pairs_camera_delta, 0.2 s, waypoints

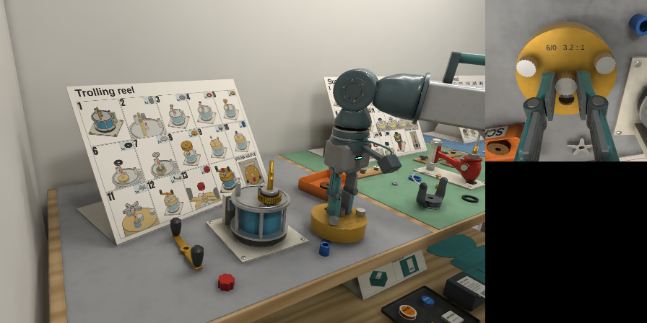R 190 90 640, -3 95 32, -87 13 -48, 21. Base. Camera 336, 3 -95 -32

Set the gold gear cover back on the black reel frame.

position x=+1 y=-27 z=-9 grip=-9
